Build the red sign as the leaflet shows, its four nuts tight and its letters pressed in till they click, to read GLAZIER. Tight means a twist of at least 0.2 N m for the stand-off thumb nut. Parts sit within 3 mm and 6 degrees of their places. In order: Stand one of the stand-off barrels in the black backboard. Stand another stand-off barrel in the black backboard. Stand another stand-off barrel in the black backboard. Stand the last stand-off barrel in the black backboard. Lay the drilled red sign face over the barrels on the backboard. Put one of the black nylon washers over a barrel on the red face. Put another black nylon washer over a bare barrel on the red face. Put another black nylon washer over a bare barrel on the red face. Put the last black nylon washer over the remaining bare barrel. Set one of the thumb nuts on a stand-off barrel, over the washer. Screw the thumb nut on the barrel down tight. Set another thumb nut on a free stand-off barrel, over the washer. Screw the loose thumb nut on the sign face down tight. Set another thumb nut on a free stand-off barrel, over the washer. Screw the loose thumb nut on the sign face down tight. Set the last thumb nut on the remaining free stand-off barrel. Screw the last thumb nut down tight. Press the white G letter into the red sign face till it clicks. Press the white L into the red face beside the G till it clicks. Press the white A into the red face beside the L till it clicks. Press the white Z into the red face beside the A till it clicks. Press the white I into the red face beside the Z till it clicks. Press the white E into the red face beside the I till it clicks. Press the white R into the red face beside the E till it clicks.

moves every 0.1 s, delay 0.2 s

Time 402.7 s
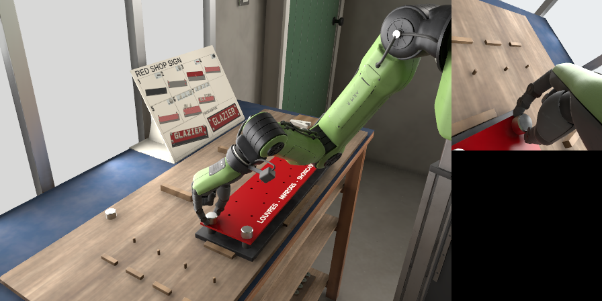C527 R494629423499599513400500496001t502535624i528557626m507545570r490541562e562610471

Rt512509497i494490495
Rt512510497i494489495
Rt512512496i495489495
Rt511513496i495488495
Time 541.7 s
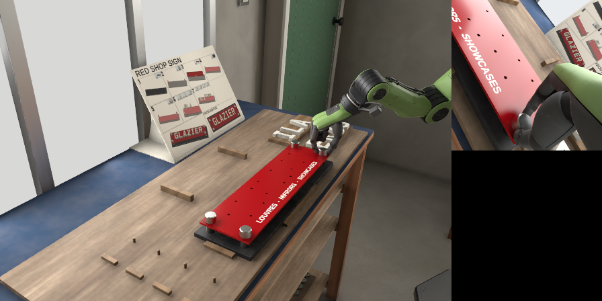C527 R572629504501600509400500508009t515529624i515563625m507544571r490540563e658604531

Rm500500497r500501497
hold
Rm500500497r500501497
hold
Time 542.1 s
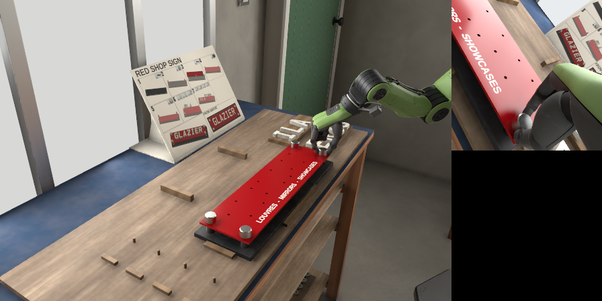C527 R572629504501600509400500508009t515529624i515563625m507544568r490541559e658604531

Rm500500497r500501498
hold
hold
Rm500501499r500501499
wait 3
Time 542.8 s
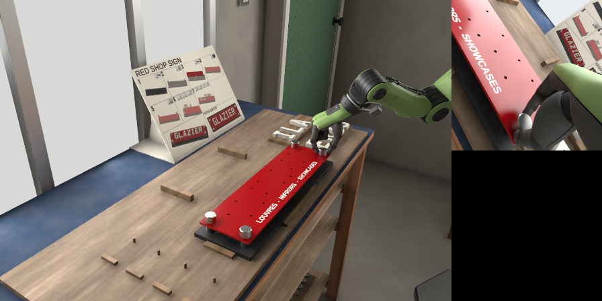C527 R572629504501600509400500508010t515529624i515563625m507545563r490543556e658604531

hold
Rt501509498i502491498m500500501r500500501
Rt500497500i500503500m500500502r500499502
Rt499495500i501505500m500500503
Rt494497500i505503500r500499502
Rt489501500i511499500m500500502r500500502
Rt486506500i513494500m500500502r500500502
Rt490508500i510492500
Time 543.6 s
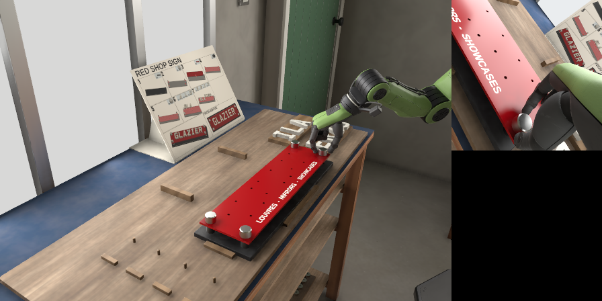C527 R572629504501600509400500508016t511526624i519568626m507545566r490542558e658604531

Rt497509500i503492499m500500502r500500501
Rt506511499i496489497r500500501
Rt511513498i493487496
Rt512508499i494490497r500500501
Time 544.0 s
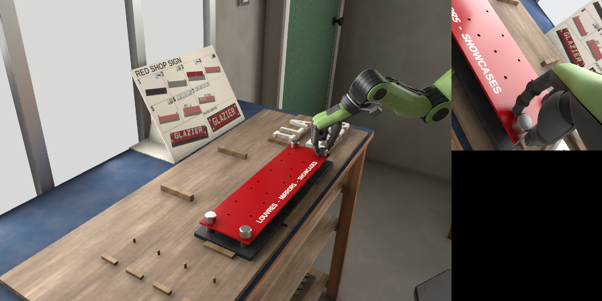C527 R572629504501600509400500508001t501536624i529558625m507545569r490542560e658604531

Ri494490497m500500501
Rt512508499
Rt512508498i494490496
Rt513509497i493490495
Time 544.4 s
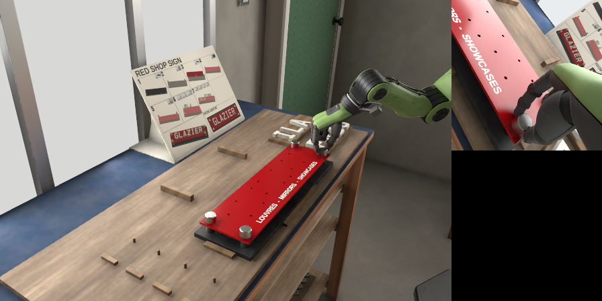C527 R572629504501600509400500508002t502535624i527558626m507545569r490542561e658604531

R500500501t514510497i493490495
Rt515510497i494490495
Rt516511497i496488496
Ri498488496r500500501
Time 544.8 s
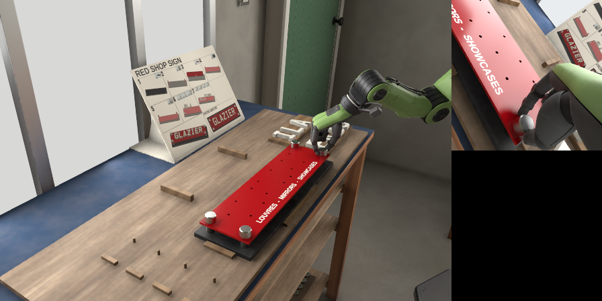C527 R572629503501600509400500508005t503533623i521561625m507545570r490542561e658604531

Rt510497501i497502500
Rt510494501i498505500
Rt509493501i498506500
Rt500497500i503504500
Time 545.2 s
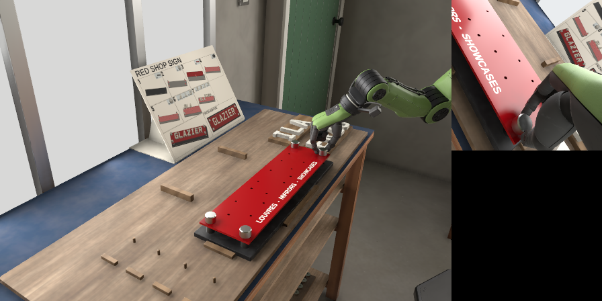C527 R572629504501600509400500508011t511528624i516564625m507545570r490542562e658604531

Rt491500500i508500500
Rt487504500i513496500
Rt487507500i512493500
Rt494508500i506492500
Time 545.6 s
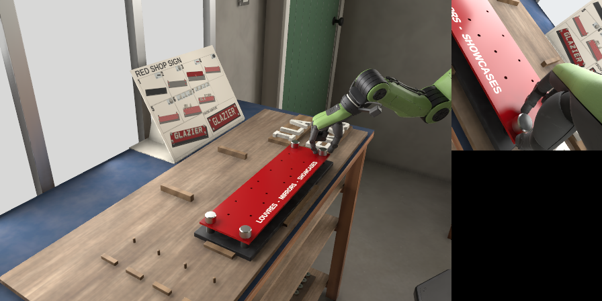C527 R572629504501600509400500508014t506527624i524566625m507545570r490542562e658604531

Rt503511499i499490498
Rt510513498i494487496
Rt511513498i493487496
Rt511508500i494490497
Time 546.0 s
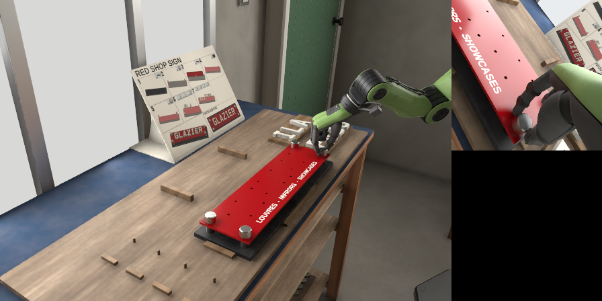C527 R572629504501600509400500508001t501535624i529558625m507545570r490542562e658604531

Rt511508499
Rt512508499i494491496
Rt513509498
Rt513509497i494490495
Rt514510497i494490496
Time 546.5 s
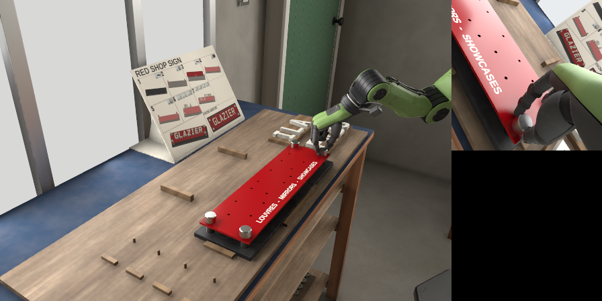C527 R572629503501600509400500508002t502534624i526559626m507545570r490542562e658604531

Rt515510497
Rt515511497i495489496
hold
Rt509507498i499493497
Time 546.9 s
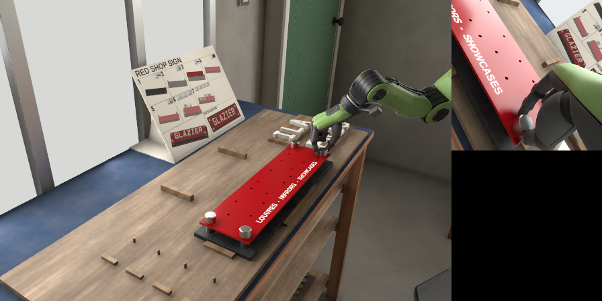C527 R572629504501600509400500508005t504533623i521561625m507545570r490542562e658604531

Rt507498500i500501499
Rt506493501i501507500
Rt506493501i500506500
Rt504496500i499504500
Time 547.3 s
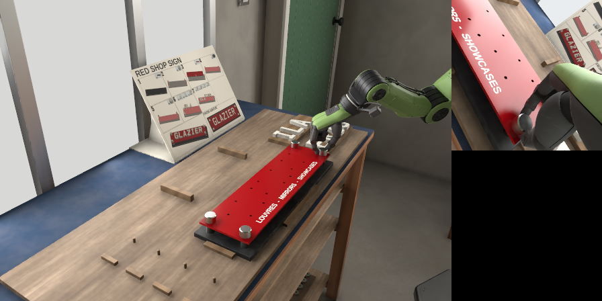C527 R572629504501600509400500508009t507530623i518563625m507545570r490542562e658604531

Rt503498500i498501500
Rt503499500i497500500
Rt499500500i501500500
Rt501500500i499500500m500499503r500499502
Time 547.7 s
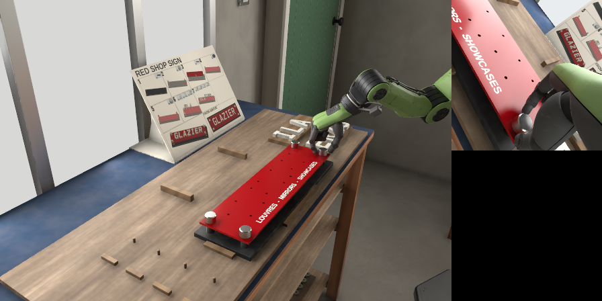C527 R572629504501600509400500508017t513525624i517568625m507545570r490542562e658604531

Rm499499504r500498504
Rm499499504
R500500500499502500500i499500500
R500500501496507500500m500500501
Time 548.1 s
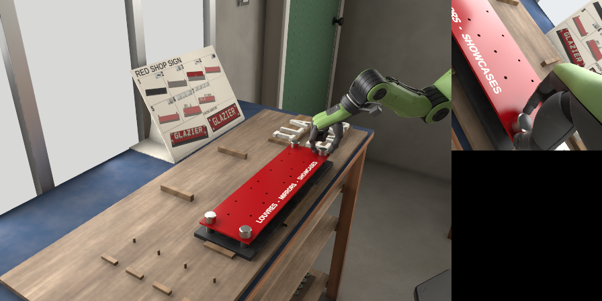C527 R572629504501600509400500508017t514525624i515568625m506543573r490540565e658604531

R500500501493511501500
R500500501493511502500
R501500502493511502500
R501499502493512502500
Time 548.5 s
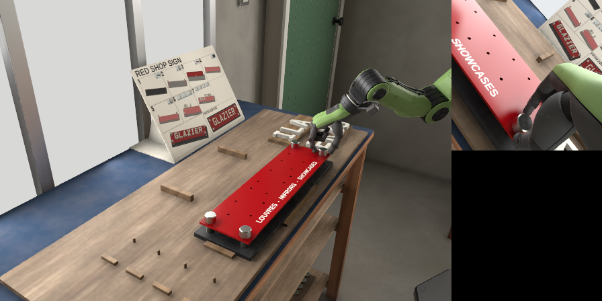C527 R572629504500600501402500522016t514525624i515569625m506543574r490540566e658604532

R501500502492511502500
R501500501492511503500
R501500501494509502500
R500500501497504501500
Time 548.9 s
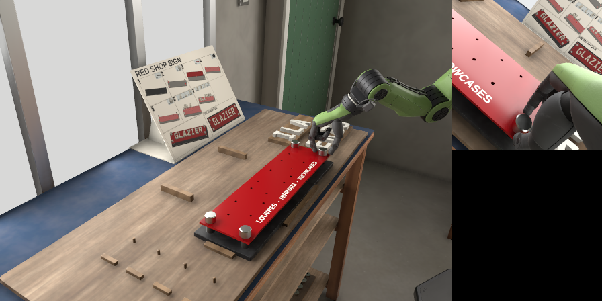C527 R572629504495599489408500538016t514525624i515569625m506543574r490540566e659605534

hold
hold
Rt501503500i500497500
Ri500496500
Rt500503500i500496500
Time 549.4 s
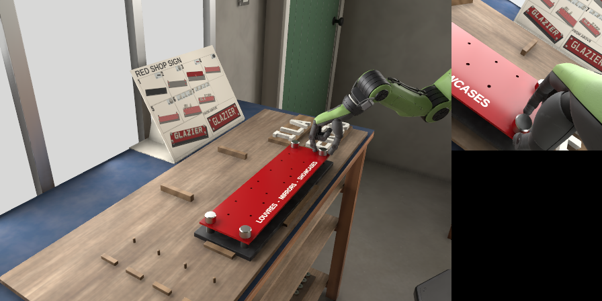C527 R572629504494599487409500542016t515525624i515568625m506543574r490540566e660605535

Rt500503500i500496500
Rt500498500i500496500
Ri500495500
Rt500502500i500498499
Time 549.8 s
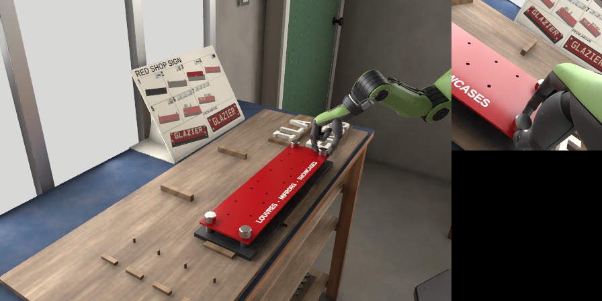C527 R572629504494599487409500542012t515526624i515564626m506543574r490540566e660605535

Rt501508499i501494498m500500498r500500499
Rt501511498i501491497m500500497r500500497
Rt500507498i501494498m500500497
Rt500507499i501493498m500500497r500500497
Ri501492498m500500497r500500497
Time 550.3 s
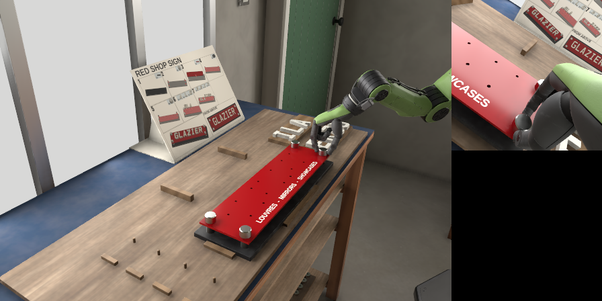C527 R572629504494599487409500542010t515528624i515562625m506544572r490540564e660605535

Rm500500497
Rt500508498m500500497r500501497
Rm500500497r500501497
Ri501491498m500500497
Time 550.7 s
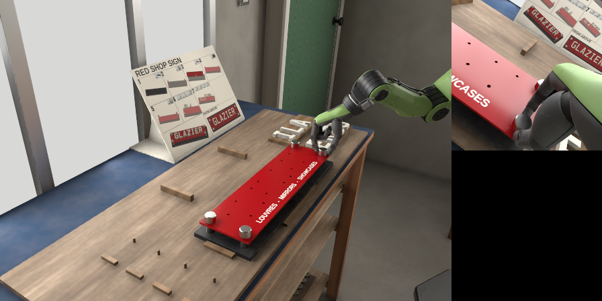C527 R572629504494599487409500542010t515528624i515562625m506544568r490541560e660605535

Rm500500497r500501498
Rt501509498i502491497m500500497r500501498
Ri502490497m500501498
Rm500501498r500501499
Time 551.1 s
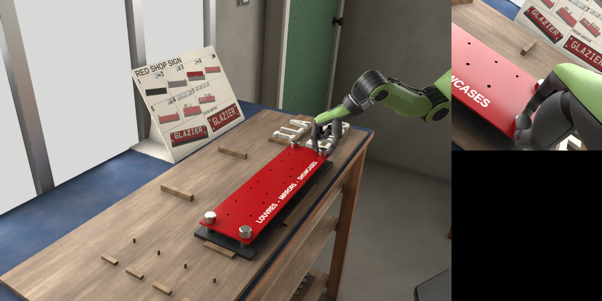C527 R572629504494599487409500542010t515528624i515562626m506544565r490542557e660605535

hold
Rt500510498
hold
Rt500510497
Ri501489497
Rt500511497
Rt501512497i502488496m500500501
Rt500500499i501500499m500500502r500500502
Rt500495500i501505500m500500503r500499502
Rt496496500i504504500r500499503
Rt490499500i509501500m500500502
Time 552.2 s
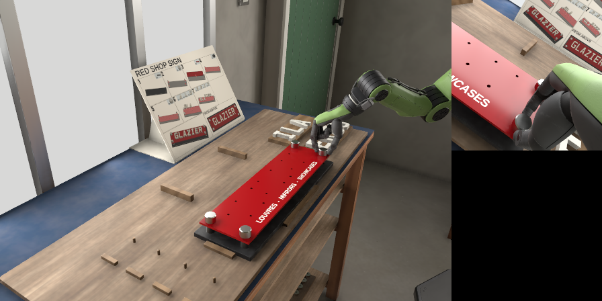C527 R572629504494599487409500542012t515527624i516563625m507545564r490543557e660605535

Rt486504500i513496500m500500502r500500502
Rt487507500i512493500
Rt495509500i505492500m500500502r500500501
Rt504511500i497489498r500500501
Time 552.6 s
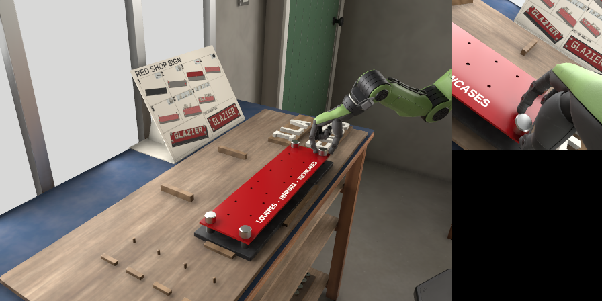C527 R572629504494599487409500542011t501528624i530562625m507545567r490542560e660605535

Rt510513499i492487496
Rt512508500
Rt511508499r500500501
Rt511508498i494490496m500500501
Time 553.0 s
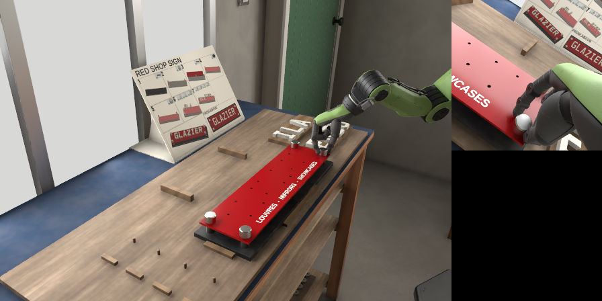C527 R572629504494599487409500542002t503534625i528557625m507545568r490542561e660605535

Rt512508498
Rt513509497i494490495
Rt514509497i494489495
Rt515510497i494489495
Ri494488496
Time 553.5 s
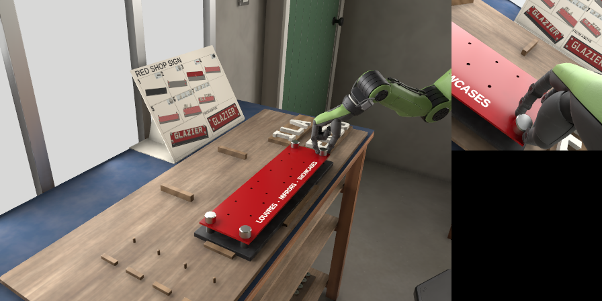C527 R572629504494599487409500542003t504534624i525558625m506545569r490542561e660605535

Rt515511497i496488496
Rt512496501i496502500
Rt512494501i498503500
Rt508492501i499506500
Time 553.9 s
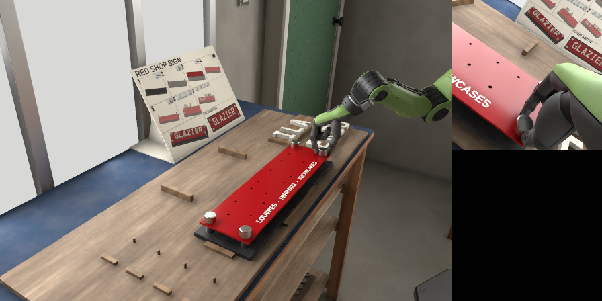C527 R572629504494599487409500541006t507532623i516561626m507545569r490542561e660605535

Rt502495500i501504500
Rt493499500i506502500
Rt486503500i512497500
Rt485507500i514493500
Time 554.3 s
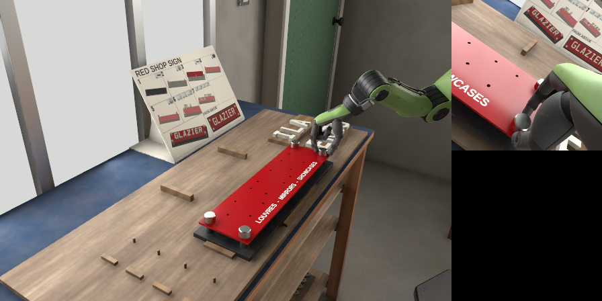C527 R572629504494599487409500542017t516524624i516567626m507545569r490542561e660605535

Rt490508500i509492500
Rt500510500i501491499
Rt508513499i494488497
Rt511513498i492486495
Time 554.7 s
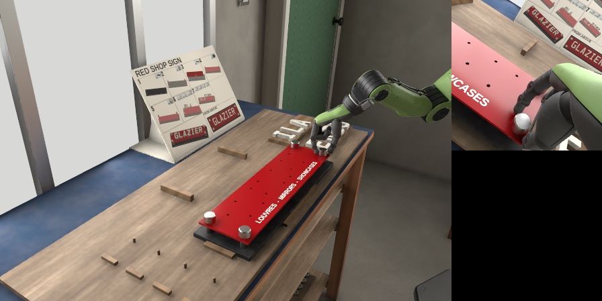C527 R572629504494599487409500542007t500531624i531560626m507545569r490542561e660605535

Rt511507499i494489496
Rt511507499i494489496
hold
Rt511508498i493489495
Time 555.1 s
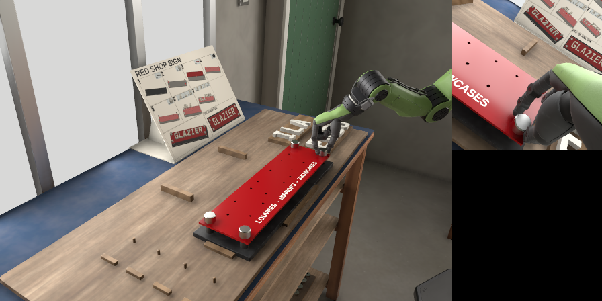C527 R572629504494599487409500542001t503535624i528558626m507545569r490542561e660605535

Rt512509497
Rt513509497i494489495
Rt514510497i495489495
Ri495488495
Rt514511497i496488495
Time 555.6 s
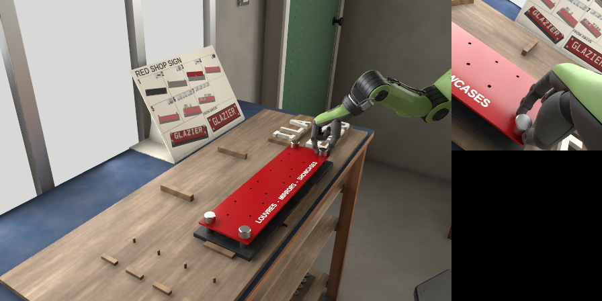C527 R572629504494599487409500541004t505533623i523560626m507545569r490542561e660605534

Rt510508498i498490496
Rt509500500i500498499
Rt506492501i501505500
Rt504492501i500506500
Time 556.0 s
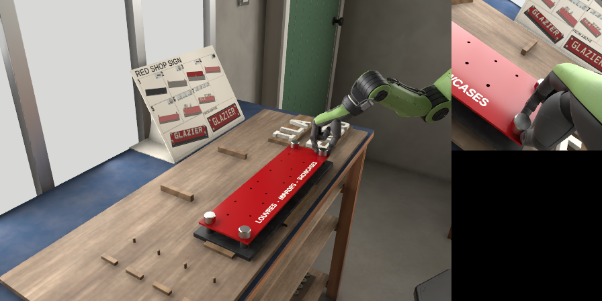C527 R572629505494599487409500542005t508533623i517561625m507545569r490542561e660605535

Rt503494500
Rt502497500i499502500
Rt502499500i498501500
Rt499500500i501500500
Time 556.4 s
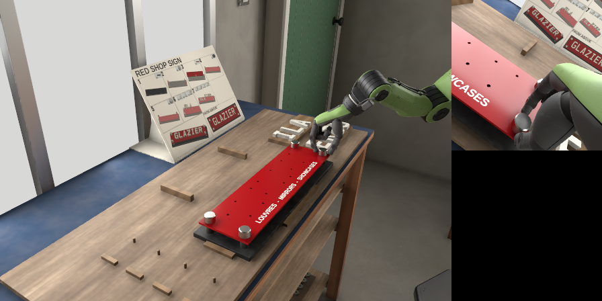C527 R572629504494599487409500542016t513525624i518567625m507545569r490542561e660605535

Rt500501500i499501500m500499502r500500501
Rt501501500i498501500m500499505r500498504
hold
R500500500501499500500i499501500r500499503
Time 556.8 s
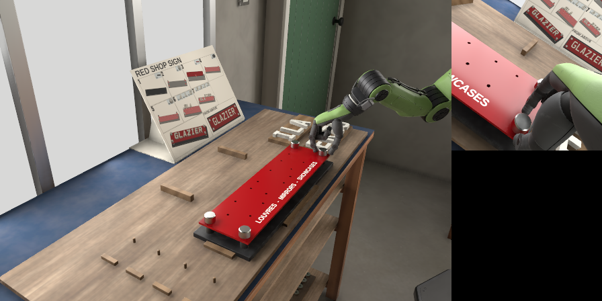C527 R572629504494599487409500542017t514524624i516568625m507544571r490542563e660605535

R500499498504494498500
R500499497507489497500
R499500497508488497500
R499500498508488498500
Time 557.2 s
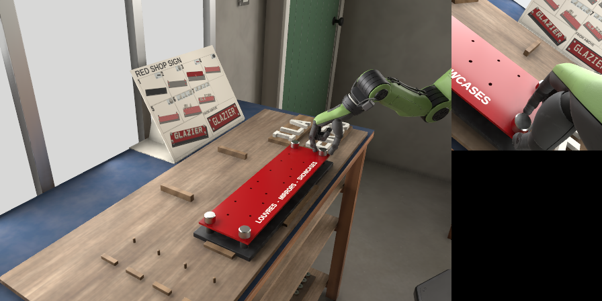C527 R572629504497600492406500534017t515525624i515569625m507544574r490540566e659605533

R500500498508487498500
R500500498507489499500
R500499499504494499500
hold
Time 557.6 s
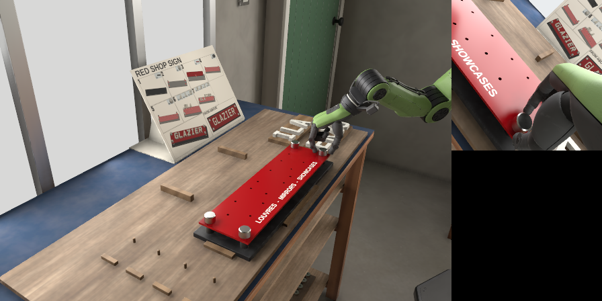C527 R572629504501600504401500516017t515525624i515569625m507544574r490541566e658604532

hold
Rt500501500i500499500
Rt500504500i500496500
hold
Rt500504500i500496500
Rt500503500i500495500
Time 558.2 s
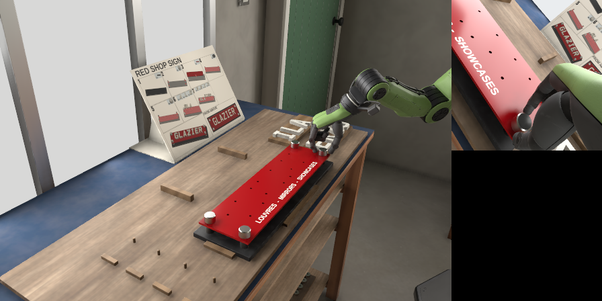C527 R572629504501600505401500515014t515527624i515567625m507544574r490541566e658604531

Rt500499500i500499500
Rt501504499i501495498m500500499r500500499
Rt501509498i502490497m500500497r500500497
Rt501512497i502488496
Rm500500497r500500497
Rt501511497i501488497m500500497r500500497
Rm500500497
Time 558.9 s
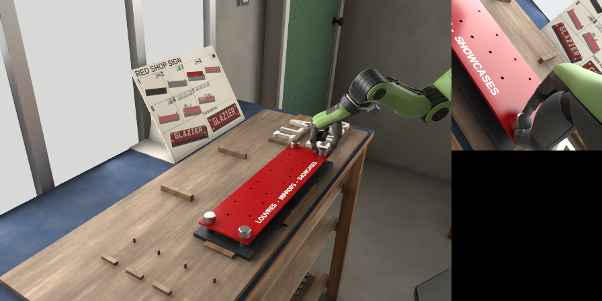C527 R572629504501600505401500515009t515530624i516564625m507544571r490541563e658604531

Rm500500497r500501497
Rm500500497r500501497
hold
Rm500500497r500501497
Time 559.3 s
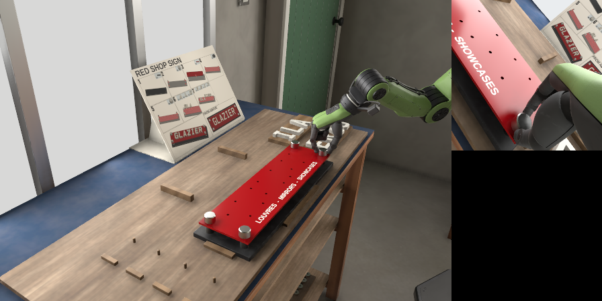C527 R572629504501600505401500515009t515530624i515564625m507544567r490541559e658604532

hold
hold
Rm500501498r500501499
hold
hold
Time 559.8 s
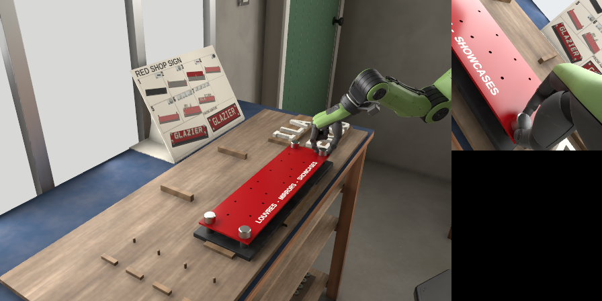C527 R572629504501600505401500515010t515530624i515564625m507545563r490543555e658604532

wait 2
Rt501510497i502490497m500500501r500500501
Rt500498500i500502500m500500502r500499502
Rt499495500i500505500m500500503
Rt495496500i505504500r500499502
Rt489500500i510500500m500500502r500500502
Rt486505500i514495500m500500502r500500502
Rt488507500i511493500
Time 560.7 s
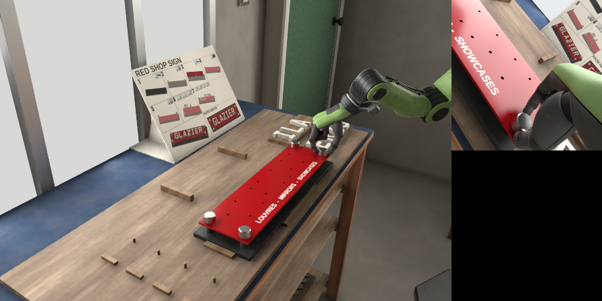C527 R572629504501600505401500515016t512526624i518568625m507545565r490542558e658604531

Rt496509500i504491499m500500502r500500501
Rt505512499i496489498r500500501
Rt511514498i493486496
Rt512508499i494489497
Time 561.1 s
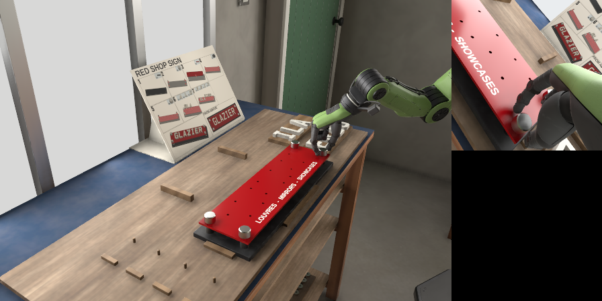C527 R572629504501600505401500515004t500534624i530560625m507545568r490542560e658604531

Rr500500501
Rt512507499i494490496
Rt512508498i493490496m500500501
Rt513508497i493490495
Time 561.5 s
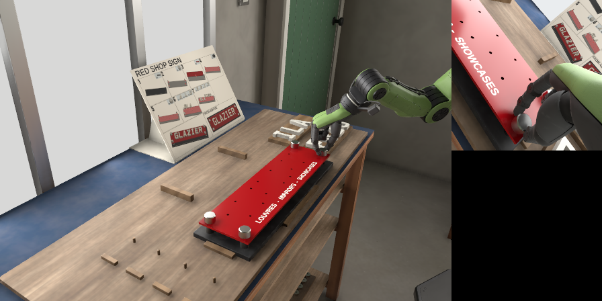C527 R572629504501600505401500515001t503536624i528559626m507545568r490542561e658604531

Rt514509497i493489495
Rt515510497i494489495
hold
Rt514510497i497488496
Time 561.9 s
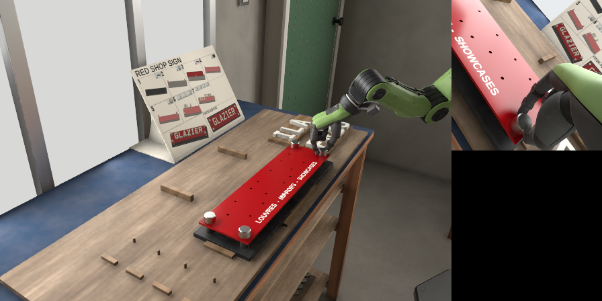C527 R572629504501600505401500515004t504534623i520562625m507545569r490542561e658604531

Rt511495501i497502500
Rt511492501i498505500
Rt510491501i499506500
Rt501496500i502503500
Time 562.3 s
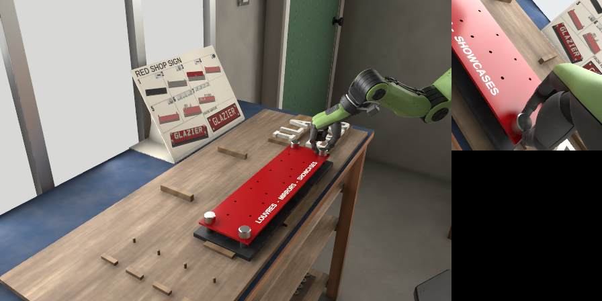C527 R572629504501600505401500514011t511529624i516565625m507545569r490542561e658604531

Rt492500500i508500500
Rt487504500i513496500
Rt487507500i513493500
Rt493508500i507492499
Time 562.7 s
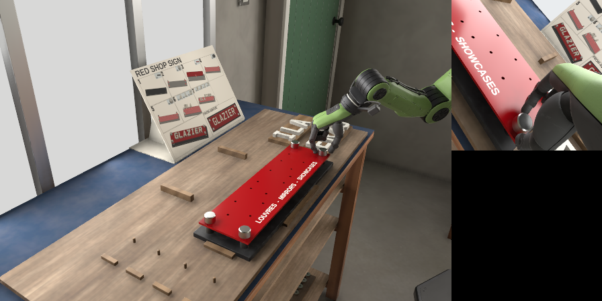C527 R572629504501600505401500515014t507527624i524567625m507545569r490542561e658604531

Rt502510500i499490499
Rt509513499i494487497
Rt510513498i492487496
Rt511508499i494490496
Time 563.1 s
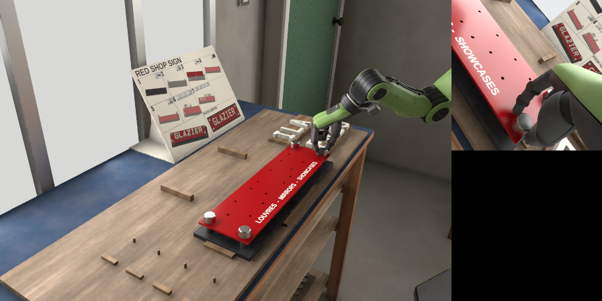C527 R572629503501600505401500515001t501535624i530558625m507545569r490542561e658604531

Ri494491496
Rt512508498
Rt513508498i494490496
Ri494490496
Rt514509497i493490495
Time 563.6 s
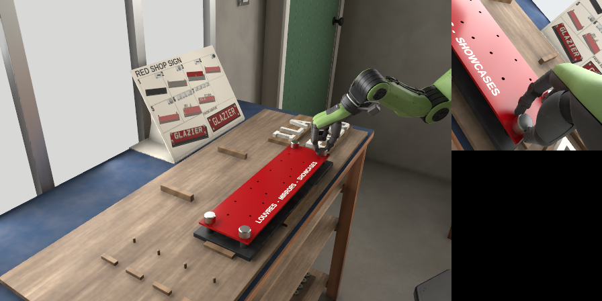C527 R572629503501600505401500514002t502535624i526559625m507545569r490542561e658604531

Rt515510497
Rt515511497i496489496
hold
Rt510507498i499492497
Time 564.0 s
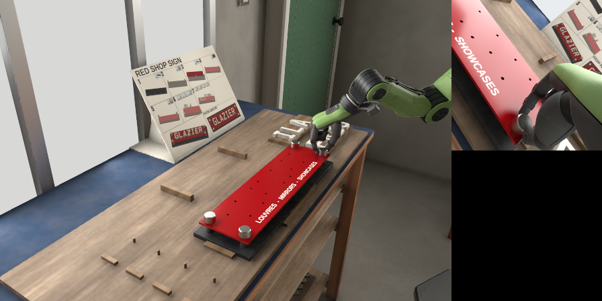C527 R572629504501600505401500514005t504534623i520562625m507545569r490542561e658604531

Rt509498500i500500499
Rt508492501i500506500
hold
Rt504496501i498504501
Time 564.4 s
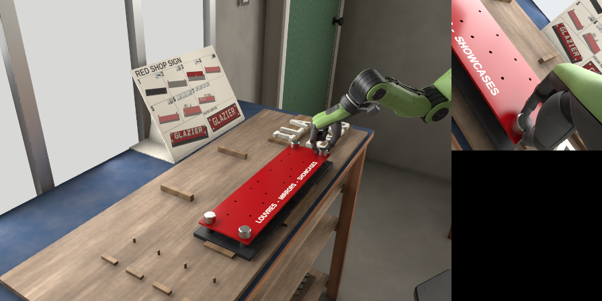C527 R572629504501600505401500514006t505533622i518563625m507545569r490542561e658604531

Rt502498500i498502500
Rt502499500
Rt499500500
Rt500500501m500499503r500499502
